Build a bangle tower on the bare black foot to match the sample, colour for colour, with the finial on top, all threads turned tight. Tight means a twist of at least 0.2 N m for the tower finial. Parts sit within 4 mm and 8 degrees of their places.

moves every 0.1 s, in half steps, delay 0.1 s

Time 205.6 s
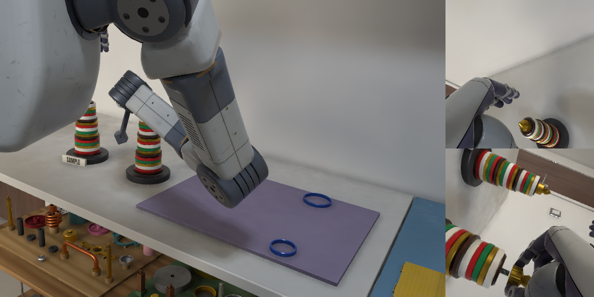C518 R453567525549534580415500553010t516529624i516564625m506545563r490543556l478542550e507567418 L416533532500600500486500401096t515512623i521394624m504394625r487393622l472396602e338504475

hold
R500504498
R500508498
R500512500
R500508500500500502500
hold
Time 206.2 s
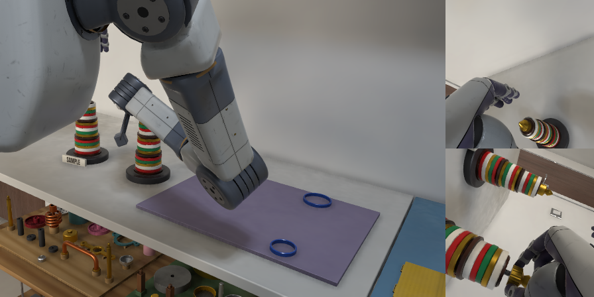C518 R453569525550534580415500553010t516529624i516564625m506545563r490543556l478542550e507568417 L416533532500600500486500401096t515512623i521394624m504394625r487393622l472396602e338504475

R500500500
hold
hold
Rt500508498i501492498
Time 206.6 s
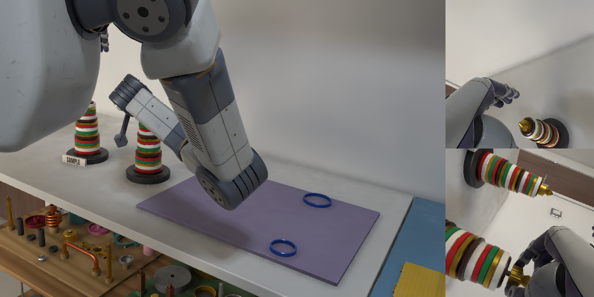C518 R453569525549535580415499553010t516529624i516564625m506545563r490543556l478542550e507568417 L416533532500600500486500401096t515512623i521394624m504394625r487393622l472396602e338504475

Rt500499500i500499500
Rt500498500i500502500
Rt500496500i500504500
Rt500493500i500507500m500499503r500499502l500499501
